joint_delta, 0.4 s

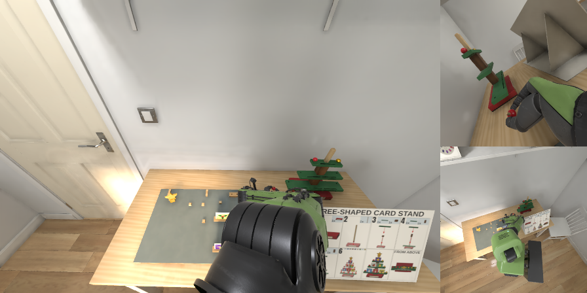R joints -30 47 80 -100 -146, 75 -652 65, -3 -90 -43, -100 6 -5, 7, tips 15 30 125, 15 61 126, 6 45 64, -10 42 58. Torso joints 779. Base. Head -60 39. Camera 92 -75 766, 39 -68 -63, -87 -50 0

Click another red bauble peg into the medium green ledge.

R516501519463669493t500510497i501491497m500500500r500499501 B500500500 E500500
